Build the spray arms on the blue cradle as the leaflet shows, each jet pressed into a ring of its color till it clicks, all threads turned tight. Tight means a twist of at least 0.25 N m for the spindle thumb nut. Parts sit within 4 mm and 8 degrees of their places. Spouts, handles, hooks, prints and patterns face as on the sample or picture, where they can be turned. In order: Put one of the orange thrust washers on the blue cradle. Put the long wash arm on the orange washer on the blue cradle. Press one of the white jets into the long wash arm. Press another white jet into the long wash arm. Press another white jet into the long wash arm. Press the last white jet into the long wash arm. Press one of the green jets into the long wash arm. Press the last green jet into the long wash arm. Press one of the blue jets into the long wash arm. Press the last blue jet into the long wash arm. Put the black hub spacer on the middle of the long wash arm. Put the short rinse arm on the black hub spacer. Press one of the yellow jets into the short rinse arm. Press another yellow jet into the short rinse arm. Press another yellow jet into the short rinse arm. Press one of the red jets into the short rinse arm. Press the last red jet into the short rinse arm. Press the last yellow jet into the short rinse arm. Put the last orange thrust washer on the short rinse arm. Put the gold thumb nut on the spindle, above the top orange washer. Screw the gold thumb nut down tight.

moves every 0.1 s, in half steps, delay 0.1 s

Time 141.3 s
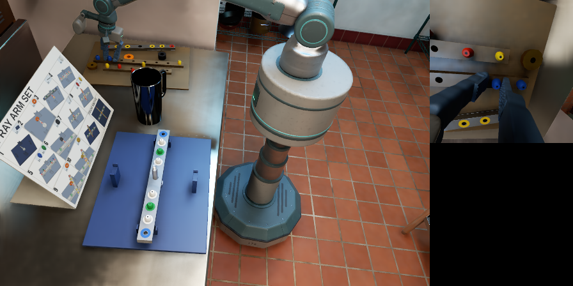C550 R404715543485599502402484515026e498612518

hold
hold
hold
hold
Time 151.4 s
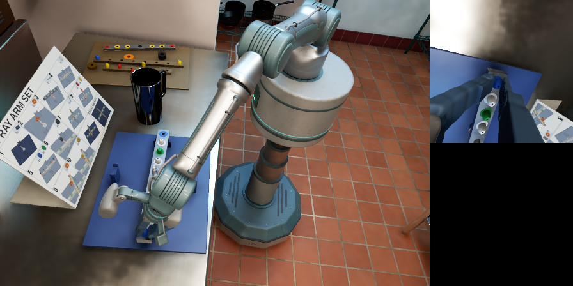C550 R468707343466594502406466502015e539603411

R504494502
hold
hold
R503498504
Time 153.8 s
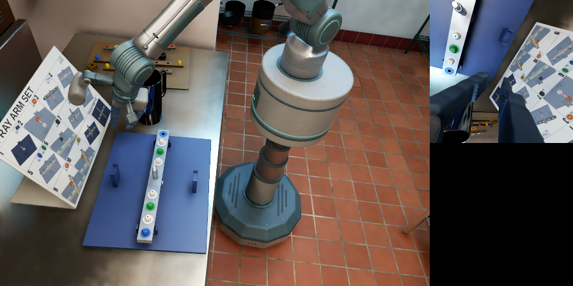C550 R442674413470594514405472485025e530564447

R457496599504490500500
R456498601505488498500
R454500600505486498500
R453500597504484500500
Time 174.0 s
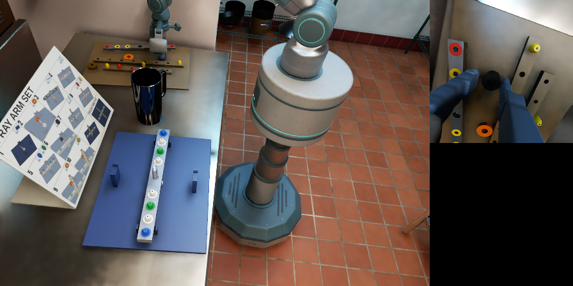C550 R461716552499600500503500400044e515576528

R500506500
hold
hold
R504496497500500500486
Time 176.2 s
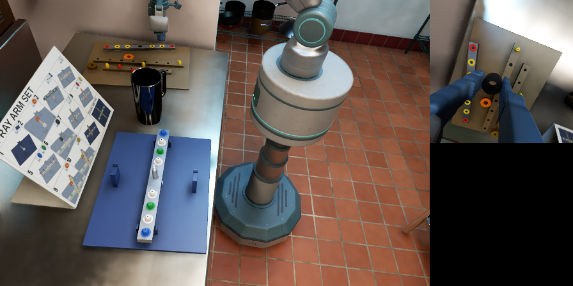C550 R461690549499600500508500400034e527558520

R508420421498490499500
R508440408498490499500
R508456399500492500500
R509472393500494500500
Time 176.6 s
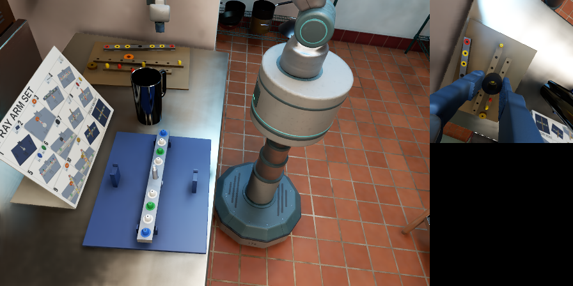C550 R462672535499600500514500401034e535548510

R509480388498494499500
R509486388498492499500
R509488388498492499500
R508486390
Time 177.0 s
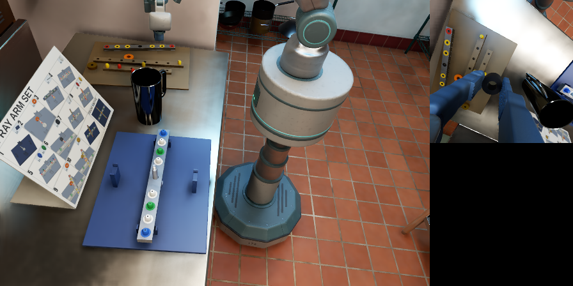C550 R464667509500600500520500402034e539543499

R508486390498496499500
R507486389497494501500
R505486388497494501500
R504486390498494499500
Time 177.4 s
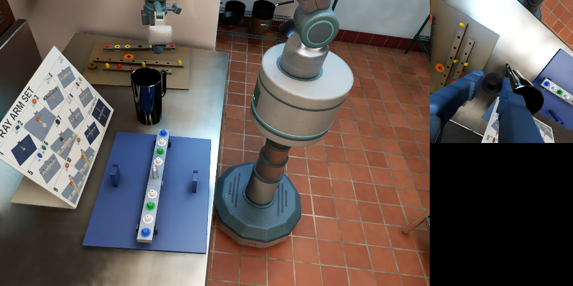C550 R466664485500600500524500403034e542542489

R504486390498492499500
R504486390497492501500
R506486391497494501500
R507486392498494499500
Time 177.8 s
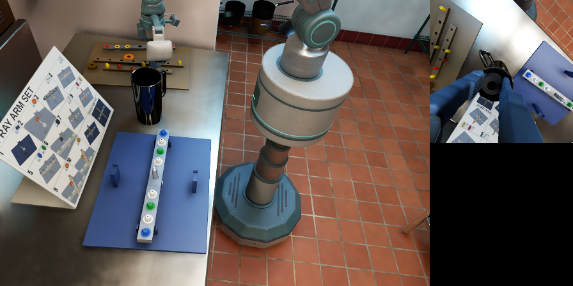C550 R466662462500600500529500404034e542542480

R507486392
R510486391497494501500
R512486392497494501500
R514486393499494502500
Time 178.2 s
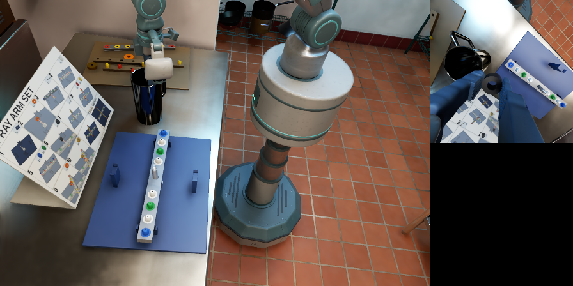C550 R467659438500600500532500405034e542544470

R514488393500494500500
R515488391498494499500
R515492391497494501500
R516504394497492501500
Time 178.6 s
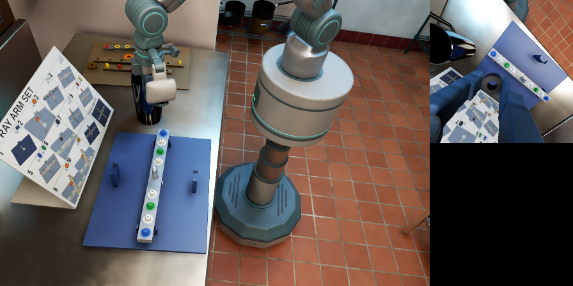C550 R470657415500600500537500407034e542548459

R517520399498492499500
R515544409498490499500
R513566421497490501500
R510582445497492501500
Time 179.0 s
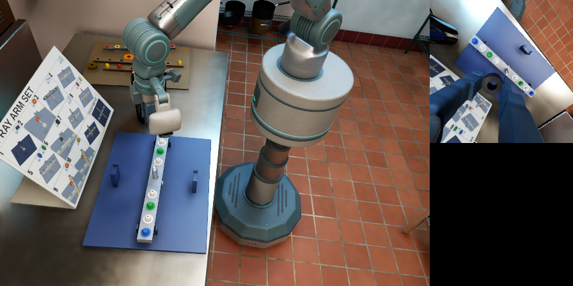C550 R473662393500600500542500409034e540556447

R508588466497494501500
R504580484497494501500
R503566495
R502546501
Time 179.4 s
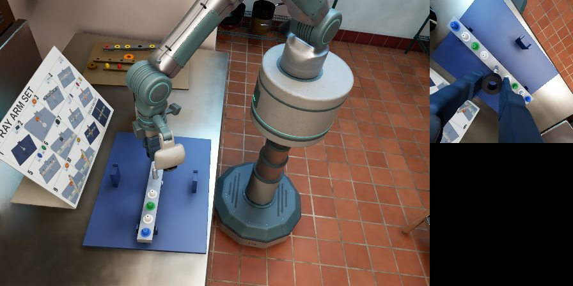C550 R474680384501600499547499412034e535566439

R503530504
R503512504
hold
hold
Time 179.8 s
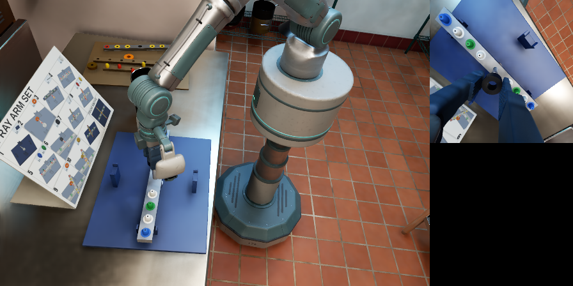C550 R474687383500600499547499412034e534569437

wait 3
R503496504
R504496506
hold
R503496504
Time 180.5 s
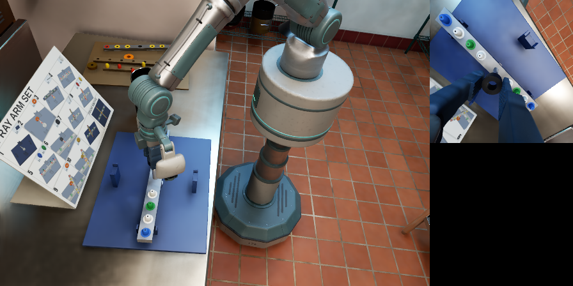C550 R474687384500600499547499412034e534569437

hold
hold
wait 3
R503514499
R503532499
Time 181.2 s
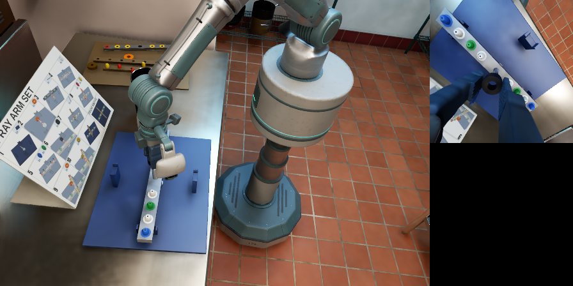C550 R474687384500600499547499412034e534569437

R503544499
R502540501
R504540502
R504540502
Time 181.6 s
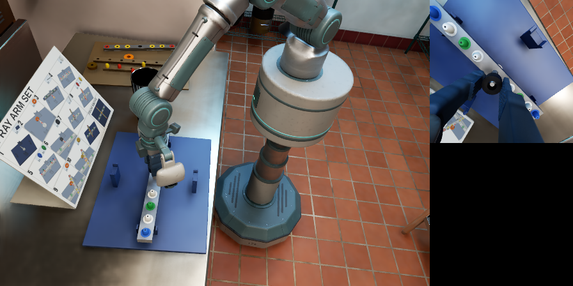C550 R474696384500600499547499412034e531574435

R504540502
R502536501
R502528501
R502520501
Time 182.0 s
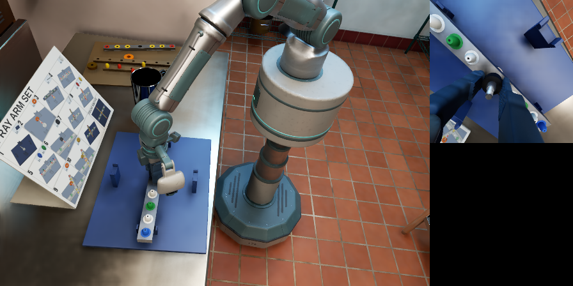C550 R474706383500600499547499412034e529579433

R504508502
R504502502
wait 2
R501500503500500500510
hold
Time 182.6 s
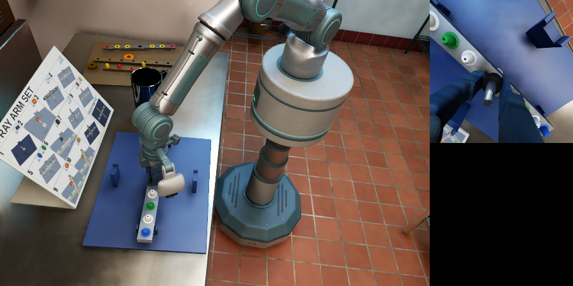C550 R474708383500600499547499412034e529580432

hold
hold
R504496502
hold
R504486502
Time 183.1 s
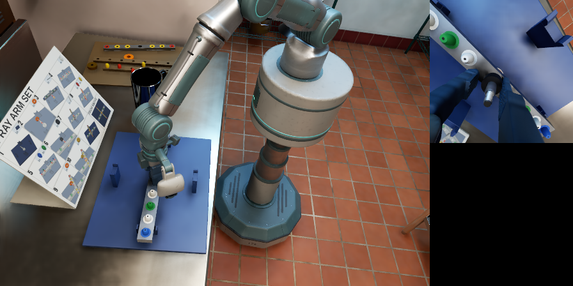C550 R474708384500600499547499412044e528581432

R502468501
R502448501
R503436504
R503430504
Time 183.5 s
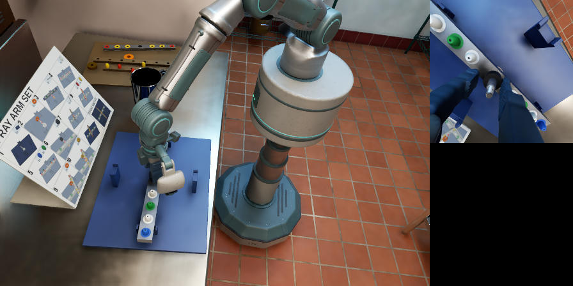C550 R474703383500600499547499412044e530577433

R503426504
R502418505502502501500
R503406513502508501500
R504398527500512500500
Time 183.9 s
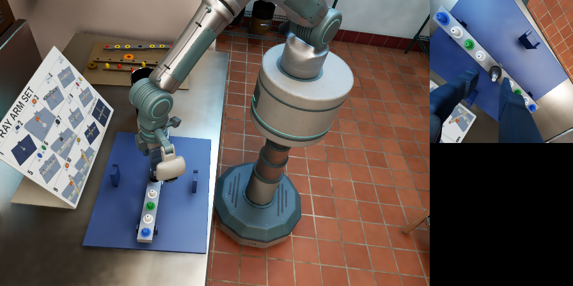C550 R474687384500600499547499412044e534569437

R505400543501514498500
R504412563501516498500
R504430581500516500500
R506450595500516500500
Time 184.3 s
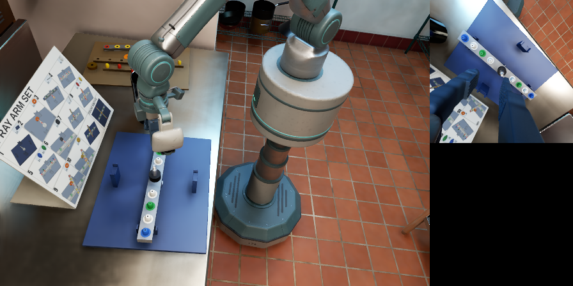C550 R475667392500600499538499407044e540557446

R508468605501516498500
R508486609501514498500
R508498609502512501500
R508506609502512501500
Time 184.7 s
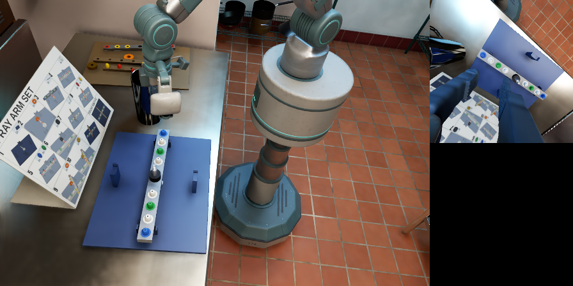C550 R475660413500600498527498404044e544547459

R508508609503512499500
R510508610501512498500
R512506609500510500500
R514504610502508501500
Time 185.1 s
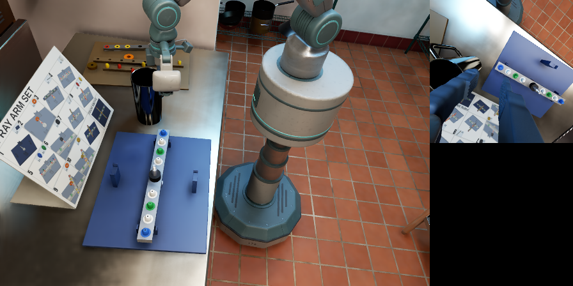C550 R476662433500600499519499402044e546542469

R517504609502506501500
R517504609
R518504610
R521502609503500499500
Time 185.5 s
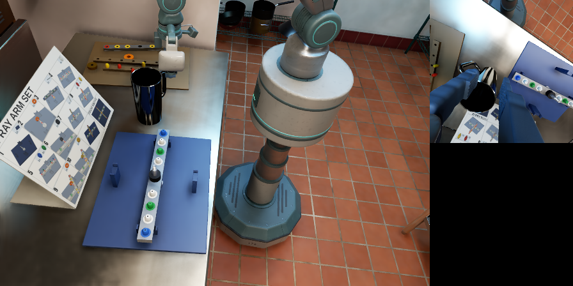C550 R479664456500600498514498401044e550538480

R522500607
R520500606
R518502607502502501500
R510504610
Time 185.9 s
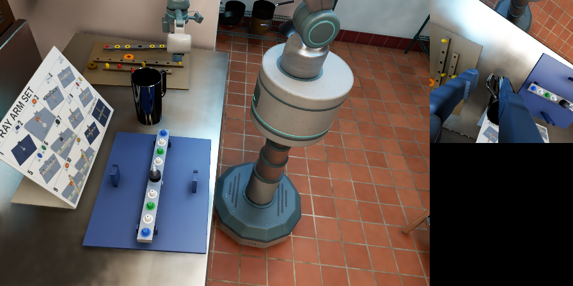C550 R482665479500600499514499401044e553536489

R497508608
R484510606
R472512605
R460514601503500499490
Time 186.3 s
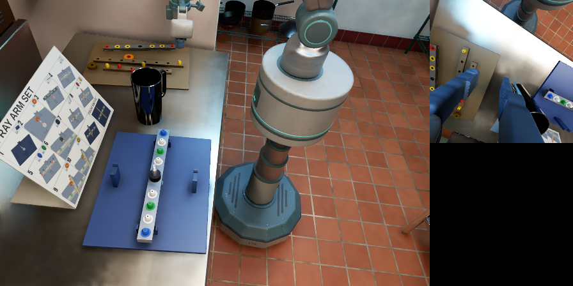C550 R482667505500600498513498401044e551536498

R453516597
R445518591502498501500
R440518588
R435520584
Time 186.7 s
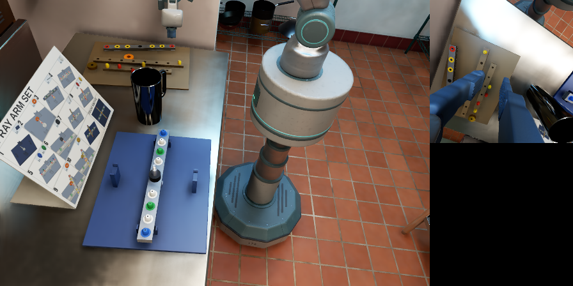C550 R473670525500600498513498401034e542543507

R430522581
R427524578502498501500
R428528576
R432536573
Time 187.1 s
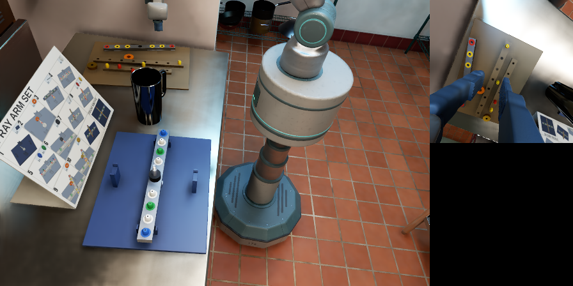C550 R458675543500600498514498401034e530554517

R434544570
R436554564502498501500
R443564559
R453576548
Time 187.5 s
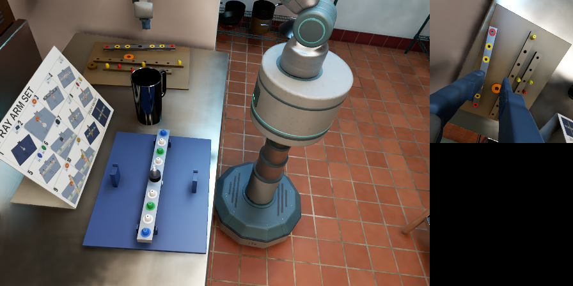C550 R444685558501600499515498401034e518570526

R464582536
R476580521503498504500
R487570507
R496554498
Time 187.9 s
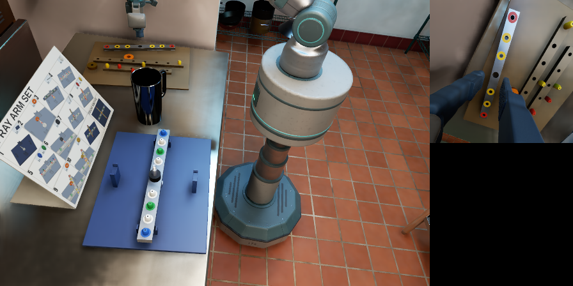C550 R437699566501600499516499401034e510588532

R499536497
R501520498
hold
hold
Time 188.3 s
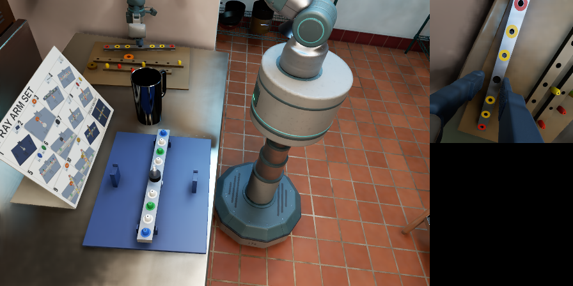C550 R435711567500600499516500401034e508594533

R502496496
hold
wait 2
R501496494
hold
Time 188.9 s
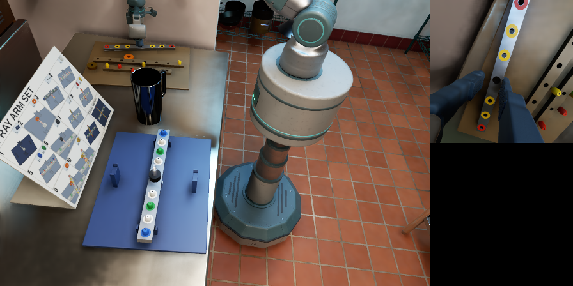C550 R435711567500600500516500401034e508594533

hold
hold
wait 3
R501508494500502500500
R502520492
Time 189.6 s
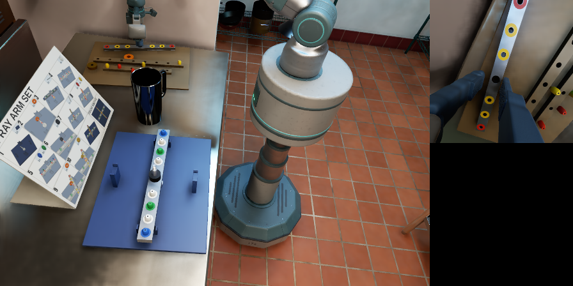C550 R435711567500600500516500401034e508594533

R503526495501502498500
R503526499
R503520499
R502514501
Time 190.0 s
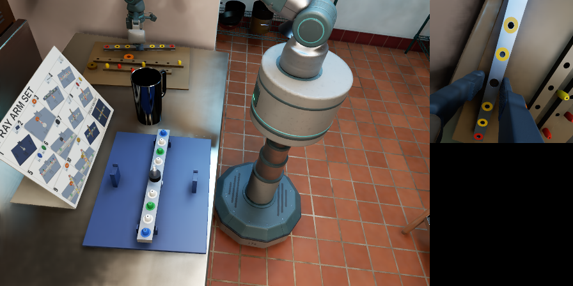C550 R435717566501600500515500401034e507598533

hold
hold
hold
R502496496500500500477
hold
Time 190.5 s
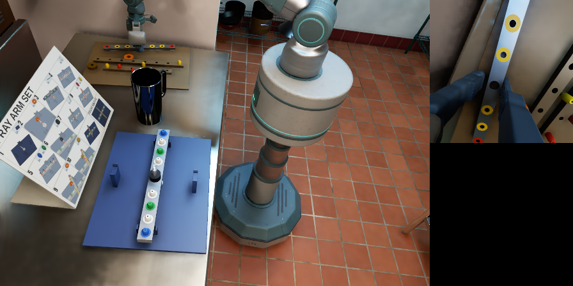C550 R435718567501600500515500401034e506600533

hold
hold
hold
hold
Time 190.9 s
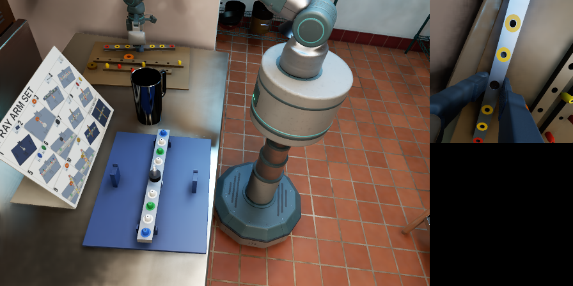C550 R435718566501600500515500401026e506600533

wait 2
R503478499
R504456497
R503428495
R509412487
R517402471500502500500
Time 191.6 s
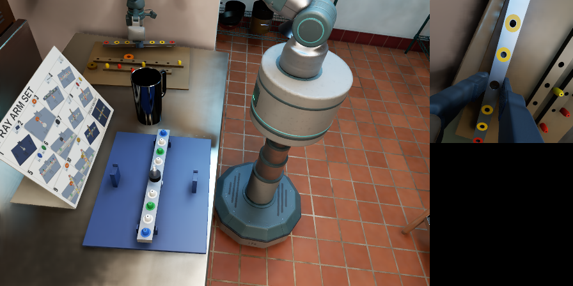C550 R435713566501600500515499401026e508594532

R526402453500504500500
R536414433500504500500
R542426421501504498500
R547442412501504498500
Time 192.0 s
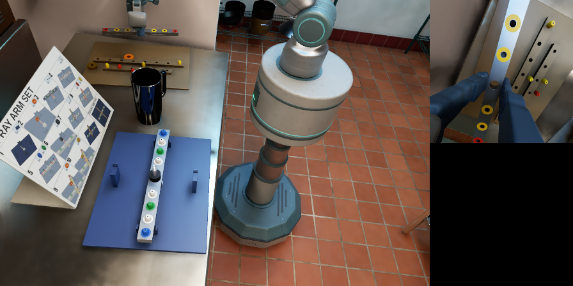C550 R440692558500600500513500401026e515576526

R549452406
R551462403498502499500
R552468401498504499500
R551470398
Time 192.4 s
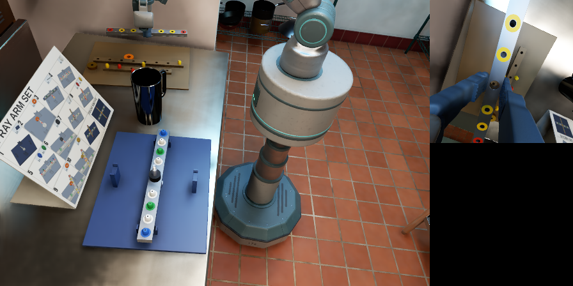C550 R450682539500600500510500401026e523560515

R549470397498502499500
R547468398498502499500
R544466399498504499500
R542464398
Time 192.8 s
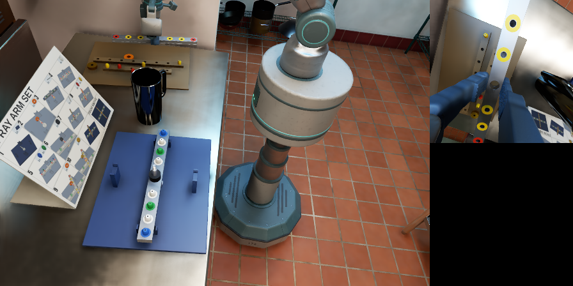C550 R460676518500600500508500400026e532549504

R539464396499502497500
R534462396499504497500
R532460397498506499500
R527456397497506501500
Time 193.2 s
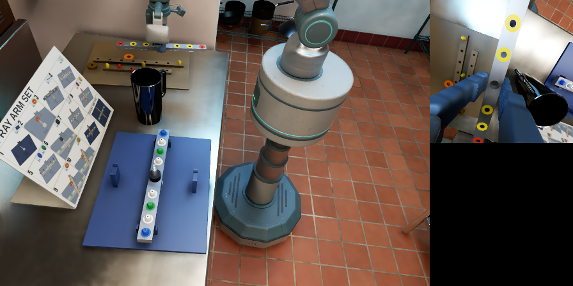C550 R467670499501600500506500400026e540542494

R524454398498506499500
R518454397498508499500
R515458395498508499500
R512464392498506499500
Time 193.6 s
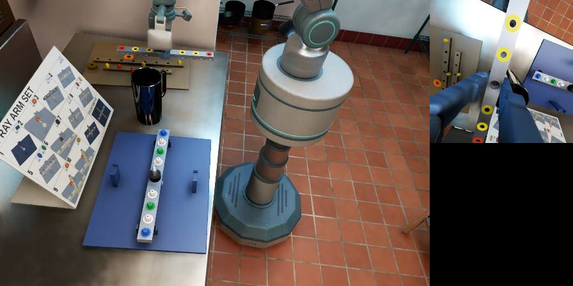C550 R473660475501600500500500400026e548538485

R508470390500506500500
R507474389
R505480388
R500484388
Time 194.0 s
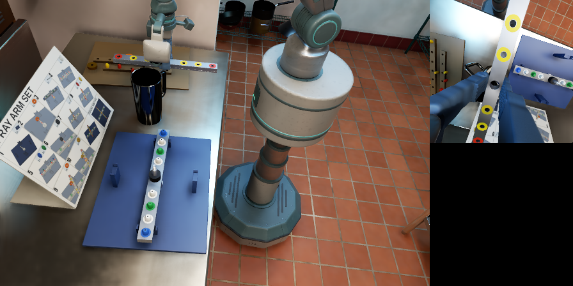C550 R475654451501600500495500400026e551538477

R499490387
R496494388497498501500
R496498388
R495502390
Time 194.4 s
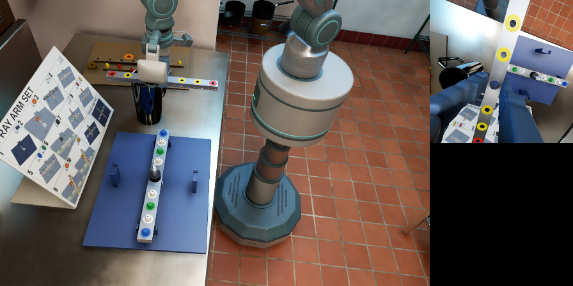C550 R475653427501600500496500400026e548542467

R494510392
R493524394
R493536398
R494554410
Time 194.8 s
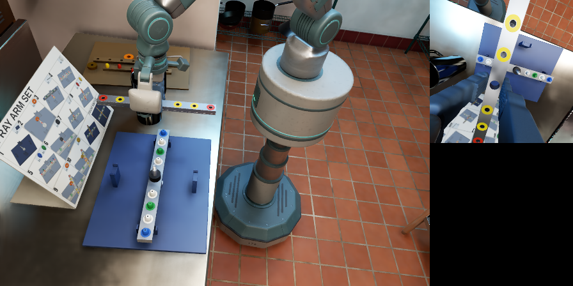C550 R473655404501600500496500400026e543550454

R496570424
R497586445497498501500
R499590462
R500582482
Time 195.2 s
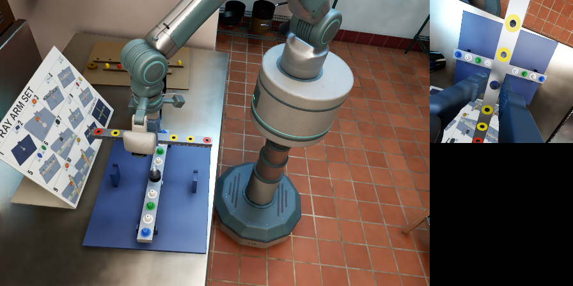C550 R472670387501600500497500400026e537562442

R501566494
R502546501
R501528503
R503512504
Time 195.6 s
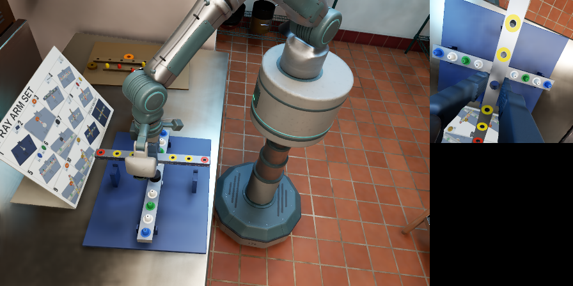C550 R472685384501600499497499400026e533570438

hold
hold
hold
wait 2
R502496505
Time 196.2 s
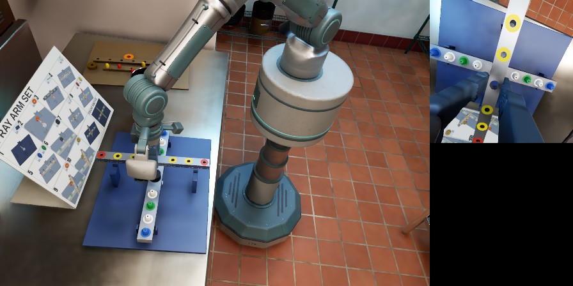C550 R472687384501600499497499400026e532570437

hold
hold
hold
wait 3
R504510500
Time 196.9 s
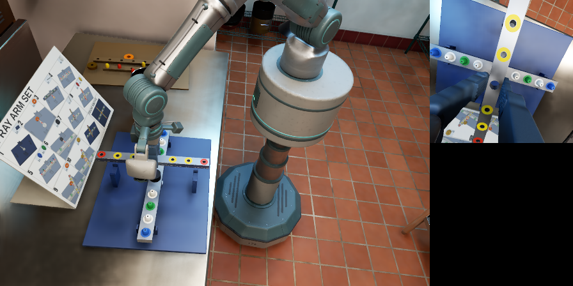C550 R472688385501600499497499400026e532570437

R506526501
R504536500
R503534499
R504530502
